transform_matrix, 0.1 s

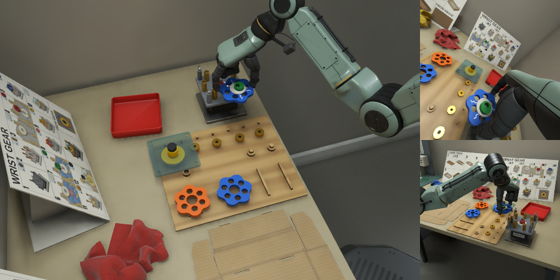R 666 -40 982, 1 0 -100, 78 63 1, 53, tips 19 7 149, 19 104 150, 8 54 75, -14 52 67. Base. Camera 263 716 1786, 34 -53 -77, -85 -52 -2
matrix: -0.630 0.776 0.007 0.666 0.776 0.630 -0.001 -0.040 -0.005 0.005 -1.000 0.982; gripper: 0.053; thumb: 0.019 0.007 0.149; index: 0.019 0.104 0.150; middle: 0.008 0.054 0.075; ring: -0.014 0.052 0.067
base: 0.000 0.000 0.000

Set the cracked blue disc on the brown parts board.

matrix: -0.644 0.765 -0.001 0.637 0.765 0.644 0.003 -0.021 0.003 0.001 -1.000 0.982; gripper: 0.038; thumb: 0.021 0.034 0.147; index: 0.021 0.077 0.148; middle: 0.008 0.053 0.076
